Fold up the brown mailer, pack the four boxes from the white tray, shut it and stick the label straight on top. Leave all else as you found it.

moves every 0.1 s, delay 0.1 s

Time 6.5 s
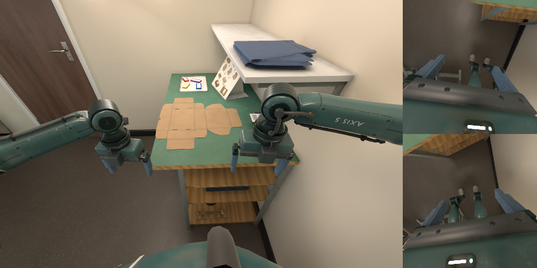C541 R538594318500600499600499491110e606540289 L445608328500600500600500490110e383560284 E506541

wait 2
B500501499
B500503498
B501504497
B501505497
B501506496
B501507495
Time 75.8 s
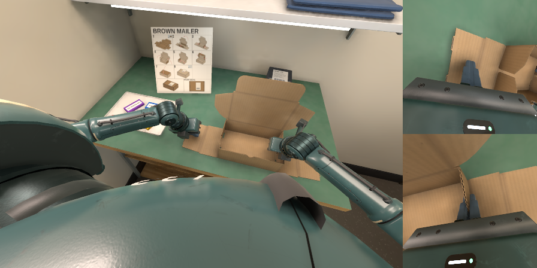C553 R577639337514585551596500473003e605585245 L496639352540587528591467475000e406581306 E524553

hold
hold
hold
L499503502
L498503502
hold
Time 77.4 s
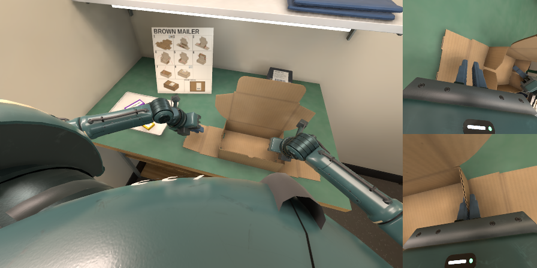C553 R578640337515585551596500472003e606585245 L500631352556578528583449477017e402578304 E524553

L506498502497498484500
L505499502498498487521
L505501502499498489500
L507501502500498491508
L516500502501497492500
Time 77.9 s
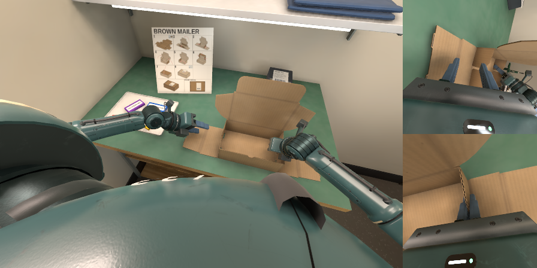C553 R578640337515585551596500472003e606585245 L502629352574561528566427482049e398578300 E524553

L524498500501497494496
L529496498503497501500
L527493499505497509500
L523495499506497515500
L520498499506498517500
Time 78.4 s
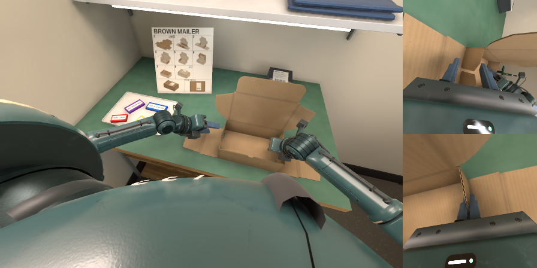C553 R577640337515585551596500472003e606585245 L515626351573559535567429481047e410591298 E524553

L515502499506498517500
L511505499506498518500
L509506499506499518500
L508507500506500518497
L505511501505500519500
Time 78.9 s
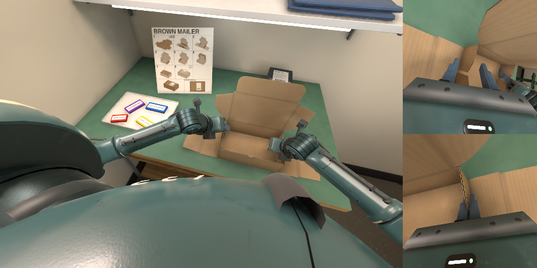C553 R577640337515585551596500472003e606585245 L521627350552573544585453477047e423596301 E524553

L502513501503500518500
L501509501502500511500
hold
hold
L500502502499500500500
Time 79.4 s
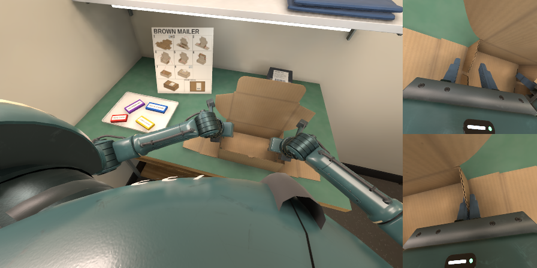C553 R577640337515585551596500472003e606585245 L523631349534580549594476474044e432597304 E524553

hold
hold
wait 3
L502501502
hold
hold
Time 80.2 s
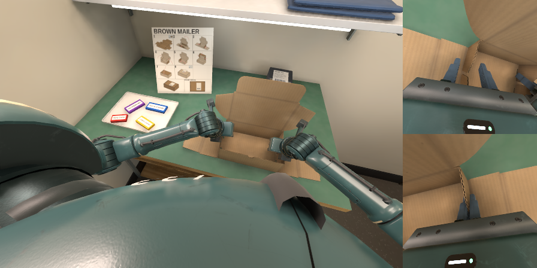C553 R577640337515585551596500472003e606585245 L523630350534580549594476474044e432597304 E524553

L500502501
hold
L498492501499500501496
L493474502498501503500
L483468503496501506486e495485518
L471480503493501511500
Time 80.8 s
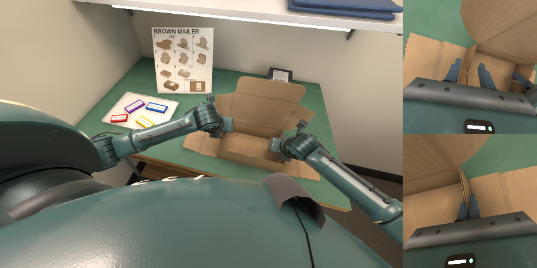C553 R577640337515585551596500472003e606585245 L519622350531583546594479474031e431594308 E524553

L461491504491501515482
L458496505491502516500
L456503507492501514490
L454511511494501511500
L455519515497500508500
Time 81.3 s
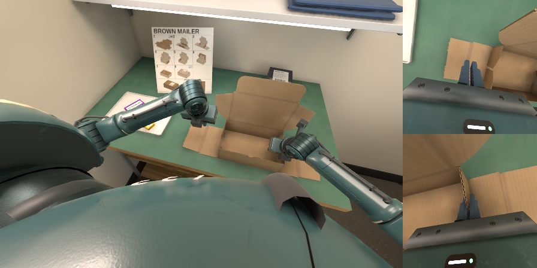C553 R577640337515585551596500472003e606585245 L497620352510594534596499473005e422586312 E524553

L458524517499500505500
L462529516500500503495
L468531514500500502500
L478530510500500502500
L490526506
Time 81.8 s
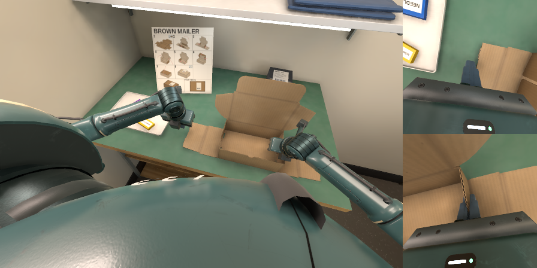C553 R577640337515585551596500472003e606585245 L479633359505594533596504473000e410583307 E524553

L498518502
L501510501
hold
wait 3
L501501501
L503502501
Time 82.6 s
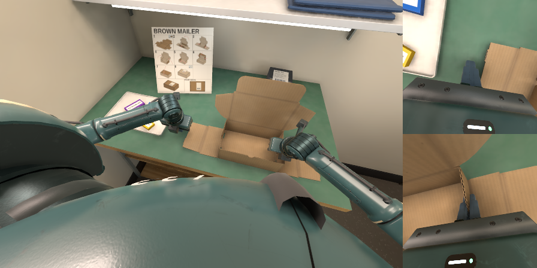C553 R577640337515585551596500472003e606585245 L478639359504594534596505473000e410584305 E524553

L505503500
L505504499
L505504499
L504506500
L503507501
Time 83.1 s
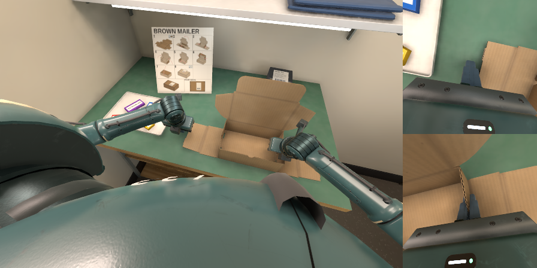C553 R577640337515585551596500472003e606585245 L480640358504594534596505473000e411585306 E524553

L501507501
L500507501
L500508502
L500502502
hold
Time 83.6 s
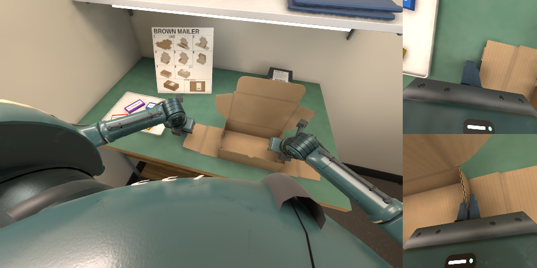C553 R577640337515585551596500472003e606585246 L480642359505594534596505473000e412586305 E524553

hold
hold
hold
hold
L511503499
L520504496
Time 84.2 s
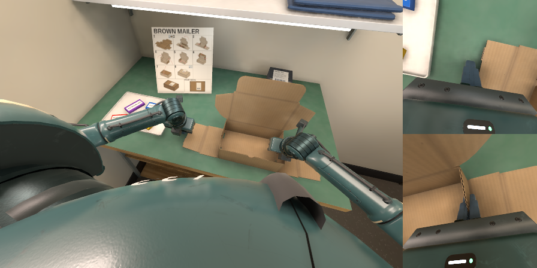C553 R577640337515585551596500472003e606585245 L480641358504594534596505473000e412586305 E524553

L518502496
L510499498
L510490498
L512482497
L515480496
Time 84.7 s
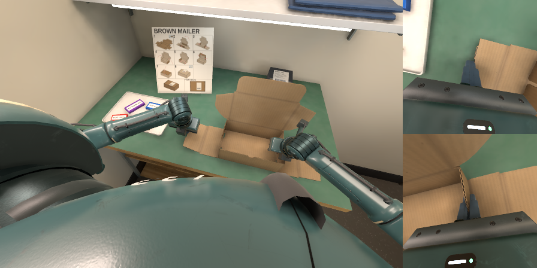C553 R578640337515585551596500472003e606585245 L485638357503594534596507474000e416588306 E524553

L517483496499501497500
L516493495497501491500
L513503495496501485500
L511510494495501482500
L513511492495501481500
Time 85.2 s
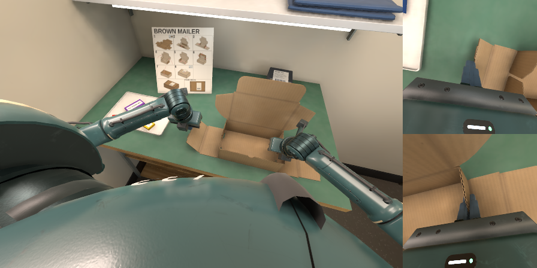C553 R578640337515585551596500472003e606585245 L489632356515593532596493474000e415587307 E524553

L514512490494501480500
L513511493495501482500
L516515494498500489500
L522522493499500495500
L520523493
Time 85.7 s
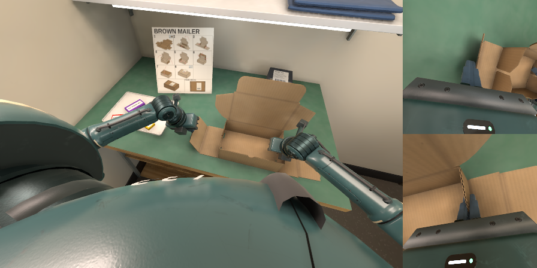C553 R578640337515585551596500472003e606585246 L496636352541587527590466474000e410589300 E524553

L511515499500500500500
hold
hold
hold
L502493501500500500500
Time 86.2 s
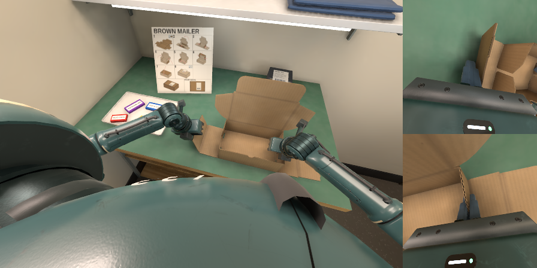C553 R577640337515585551596500472003e606585245 L498640351541587527590466474000e411591298 E524553

L505486500501499499510
L508481501501499495507
L510482501500499490508
L509487501498499486500
L509492501497499483512e487496492
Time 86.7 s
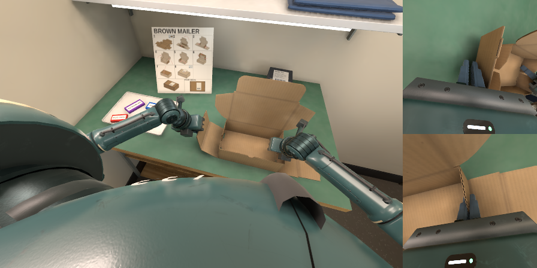C553 R577640337515585551596500472003e606585245 L501632351549583529587457475008e410590298 E524553

L507496502497499481500
L508497502497499481517
L507498503497498483500
L507499503498498486521
L506501503499497489500
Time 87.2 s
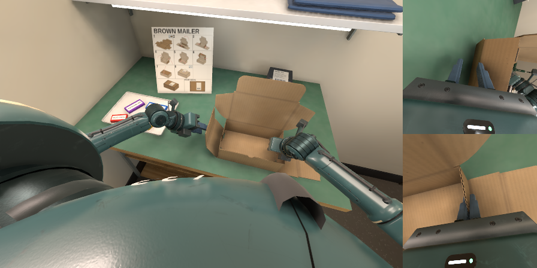C553 R577640337515585551596500472003e606585245 L504629351571565526570431480038e405589293 E524553

L508501502500497491509
L516500502500497492500
L524498501501496495496
L528497499503497502500
L528495498505497509497
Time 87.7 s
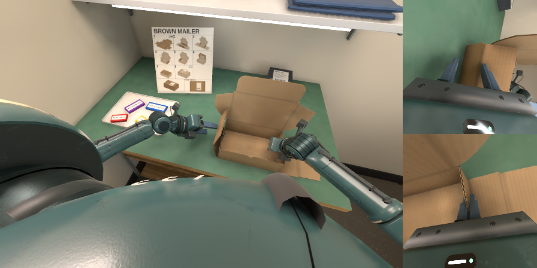C553 R577640337515585551596500472003e606585245 L512627351578554531561422483048e408593290 E524553

L524497498506497515500
L521499499507498517500
L521504497506499518500
L521508496505499518500
L514511497506499519500
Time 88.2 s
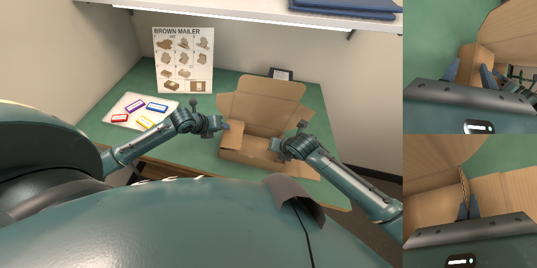C553 R578640337515585551596500472003e606585245 L522625349561568541579444477049e423601292 E524553

L507512499506499520495
L504515500504500520500
L502517501502500519500
L499514501501501513500
hold
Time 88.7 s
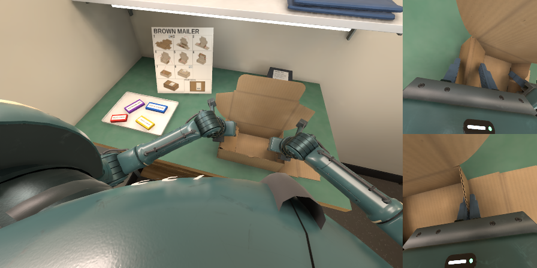C553 R577640337515585551596500472003e605585245 L526629349537579548593473474044e437603296 E524553

hold
L499505501499500502500
L499505501
hold
hold
L497511502500500508491
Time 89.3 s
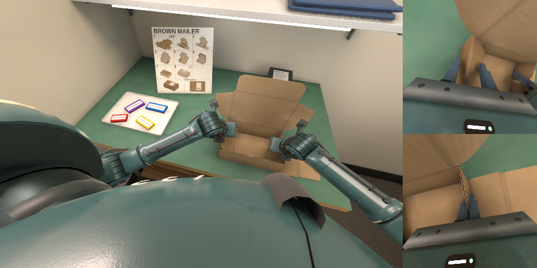C553 R577640337515585551596500472003e606585245 L526629348535580548593475473044e438603297 E524553

L495516503502500515484
L493520503502500518500
L492520503502500517481
L493515503501500511500
L494508504
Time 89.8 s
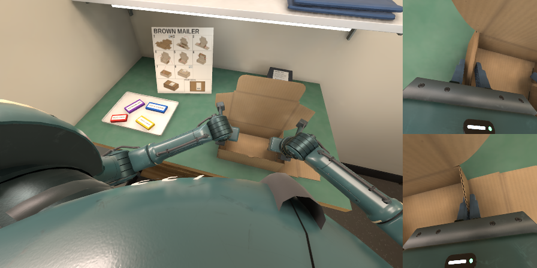C553 R577640337515585551596500472003e605585245 L524635349518584551596496473019e443603299 E524553

L495505503
hold
L495505503500500502493
L496504503500500502494
L497503503500500501495
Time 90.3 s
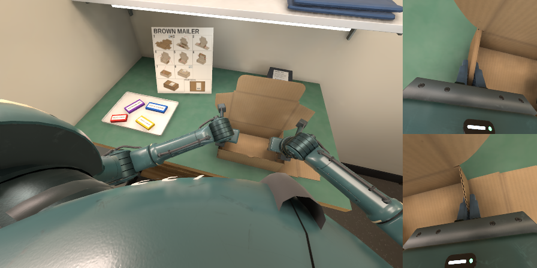C553 R577640337515585551596500472003e605585245 L523636349516584552596499472010e443603299 E524553

L497503503500499501495
L497503503499499501495
hold
L497503503499500500500
hold
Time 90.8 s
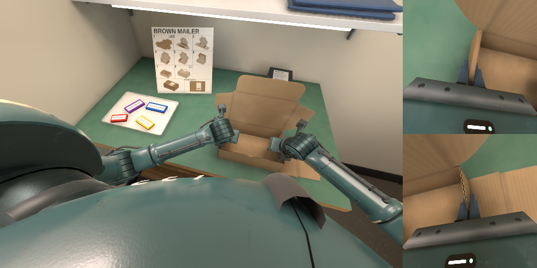C553 R577640337515585551596500472003e605585245 L523636349515584553596500473008e444603299 E524553

hold
hold
hold
L498507503499500500509
L498511503
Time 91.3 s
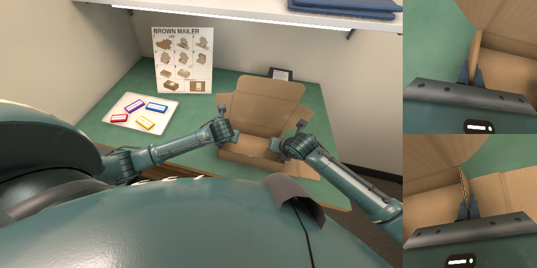C553 R577640337515585551596500472003e605585245 L523636349515584553596500473008e444603299 E524553

L497515503
L497518503499500501509
L497519503
L497521503
L497522503
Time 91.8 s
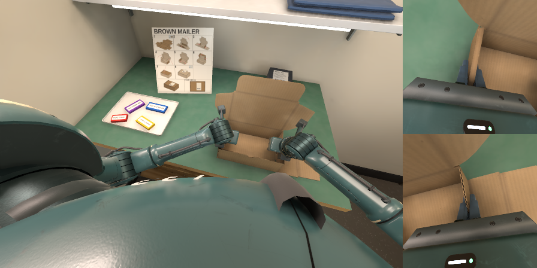C553 R577640338515585551596500472003e605585246 L523638349515584552596499473010e444603299 E524553

R495521497 L497522503500500501510
L497521503501500500503
L497520504502500501497
L497520504502500501500
hold
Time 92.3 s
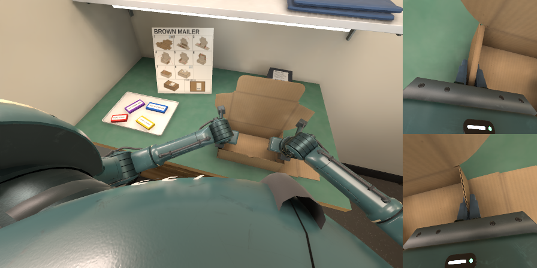C553 R577640338515585551596500472003e605585246 L523639349516585550596499473016e444603299 E524553

L497520505503500501497
L497520505503500501496
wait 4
L496523505
L496525505
hold
hold
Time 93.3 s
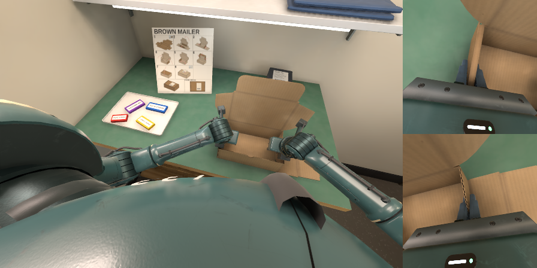C553 R577640338515585551596500472003e605585247 L523639349517585550596498472013e444603299 E524553

R496522497 L496516505
L496507505
L497500505
L497495505504499501494
R496521497 L498495504503499500488
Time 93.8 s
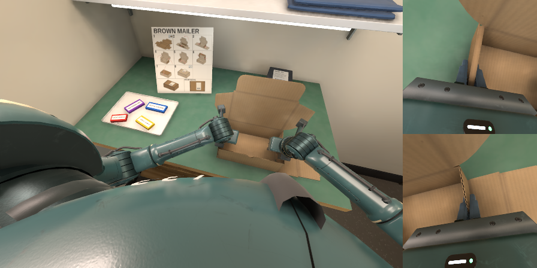C553 R577639337515585551596500472003e605585246 L522638349515585550596499472012e444603299 E524553

hold
L499497504
hold
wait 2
L500502504502501499509
L500505504e495499501
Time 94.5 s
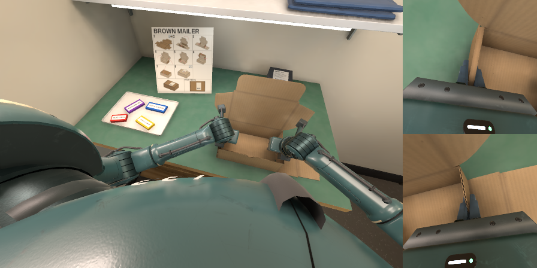C553 R577640337514585551596501472003e605585245 L522638349514585551596500473009e444603298 E524553

R497520496 L500509504e495499500
L500513503e496500499
R497521496 L499518503500500500509
L499522503500500500500
L499523503
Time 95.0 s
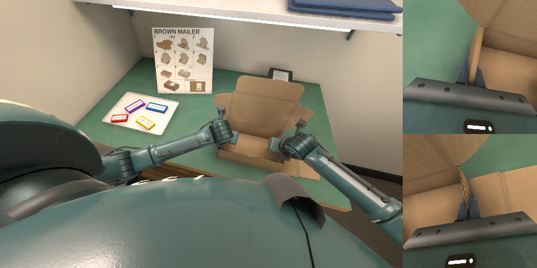C553 R577640338515585551596500472003e605585246 L523639349515584552596500473010e444603299 E524553

L499523503501500500510
R497522496 L499523504501500500503
L499522504502500501497
L499522504
L499523505
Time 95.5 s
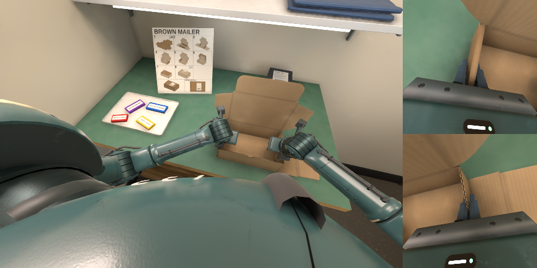C553 R577640338515585551596500472003e605585247 L523639349516585550596498473016e444603299 E524553

L499523505503500501497
hold
hold
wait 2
L498514505
L498506505
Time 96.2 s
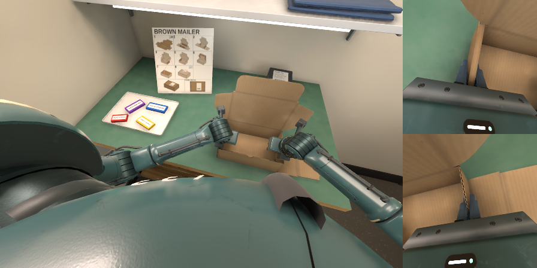C553 R577640338515585551596500472003e605585247 L523640349516586549596498472013e444603300 E524553

L499499505
L499495505504499500487
L500495504
R498521496
hold
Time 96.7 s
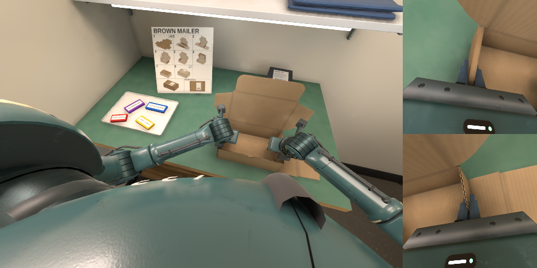C553 R577639337514585551596501472003e605585245 L522638349514585551596500473009e444603299 E524553

hold
hold
L500502504502501499509
L500505504
L500509504
L500513503
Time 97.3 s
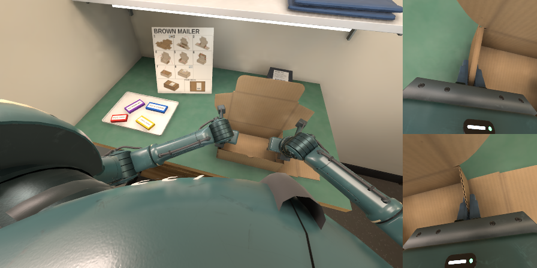C553 R577640337515585551596500472003e605585246 L522638349515585551596500473009e444603299 E524553

L500519503500500500509
L499525503500500500500
L499526503
L499526503500501501510
R497522496 L500525503501501500503
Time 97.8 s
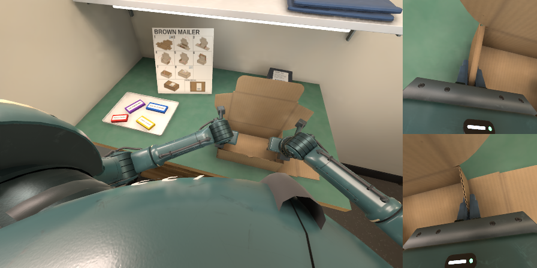C553 R577640338515585551596500472003e605585247 L523639350515585551596499473014e444603299 E524553

L499525504503500500497
L499525505503499501500
hold
L499525505504499501497
L499525505504499501500
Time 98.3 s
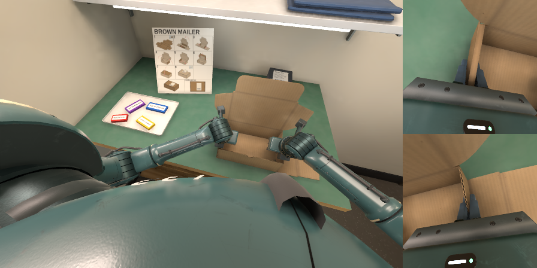C553 R577640338515585551596500472003e605585247 L523640349516586549596498472016e444603299 E524553

hold
hold
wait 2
L499515505
L498506505
L499499505
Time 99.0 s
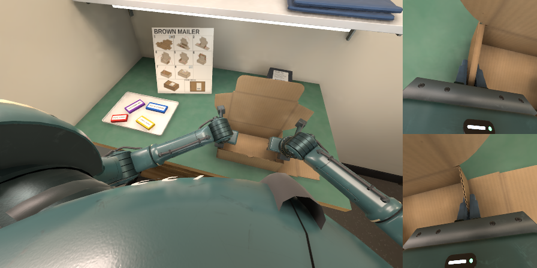C553 R577640338515585551596500472003e605585246 L523639349515586548596499472013e444603299 E524553

L499495505
R498522496 L500496504
R498521496
L500506502e497499501
L500513502
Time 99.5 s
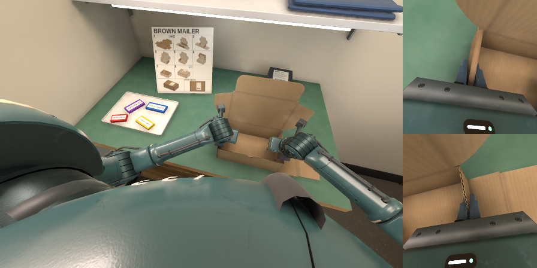C553 R577639337515585551596500472003e605585245 L522638349515584552596500473013e443603299 E524553

L500516502
L500518502
L499519502
L499518502500500501487
R497522496
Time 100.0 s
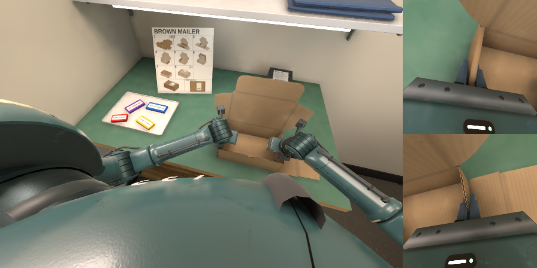C553 R577640338515585551596500472003e605585246 L523639349516585551596498472012e443603299 E524553

hold
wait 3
L500518503
hold
hold
L500511502501500500510
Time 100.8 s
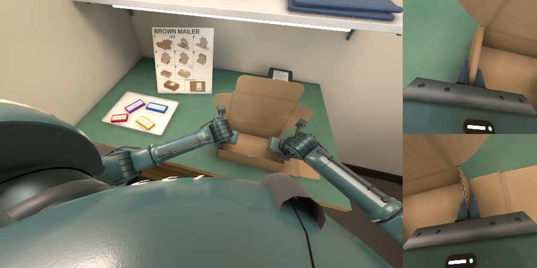C553 R577640338515585551596500472003e605585246 L523639350515585551596500472009e444603299 E524553

L500504502
L500498502
L500492502502500500505
R498521496 L500486502
L500484502
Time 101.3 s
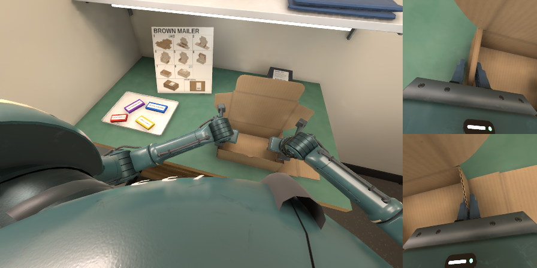C553 R577639337515585551596500472003e605585245 L522635349515584552596500472024e444602299 E524553

L501490502
hold
hold
hold
L500509502499500500497
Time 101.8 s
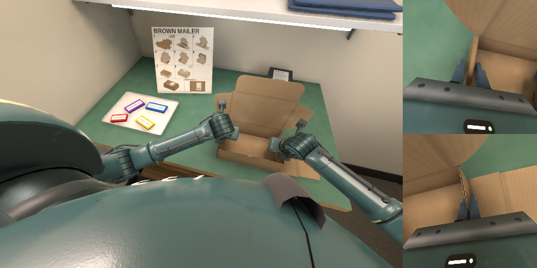C553 R577639337515585551596500472003e605585245 L522632349515584552596500472024e444602300 E524553

L500515502
L500515501500500500497
L500510501
L500506502500500501497
hold
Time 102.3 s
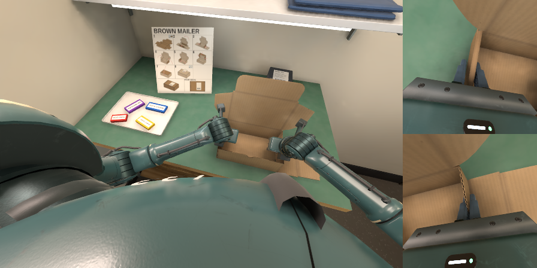C553 R577640337515585551596500472003e605585245 L522636349516584552596499472015e443603299 E524553

hold
L501502501499500500497
L501501501
L500501501500500500497
hold
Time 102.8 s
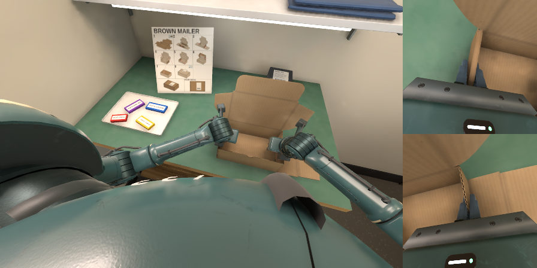C553 R577639337514585551596500473003e605585245 L522637349515584552596500472010e443603299 E524553

L500501502500500500497
hold
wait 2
L500505502
L500508502
L500513502
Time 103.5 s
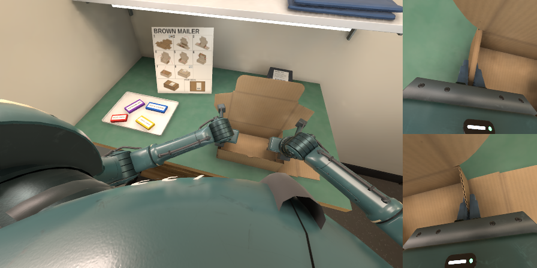C553 R577640338514585551596500473003e605585246 L522637349515584552596500473009e444603299 E524553

L500517502e496500499
L500521502
L499525502
L499525501
L499525501
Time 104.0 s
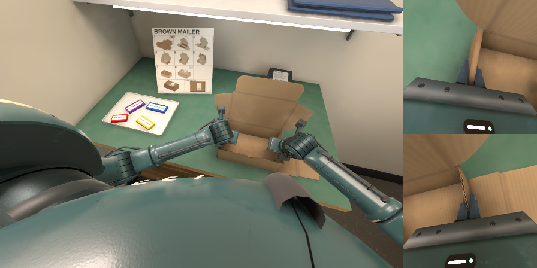C553 R577640338514585551596500473003e605585246 L523638350515583554596500473009e444603299 E524553

R498522496 L499525501
hold
L499525501
hold
hold
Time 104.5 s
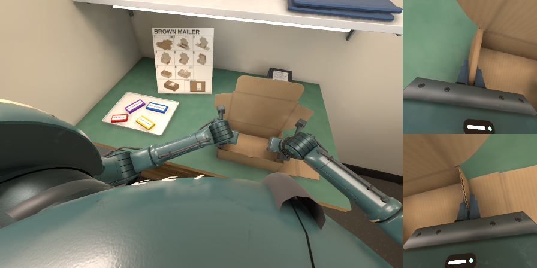C553 R577640338514585551596500473003e605585247 L523638350515583554596500473009e444603299 E524553

hold
L500518501
L500511501
R498522496 L500506501
L500502501499501500505
